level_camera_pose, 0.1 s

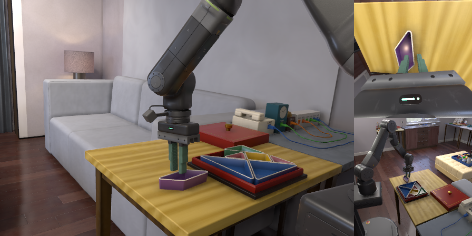R 21 274 682, 7 99 -8, -69 11 72, 22. Base. Camera 1114, 1 20 98, 100 -6 0
R505569421507599492431511572022 B500500500

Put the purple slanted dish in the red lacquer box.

R505570420507599492431511572000
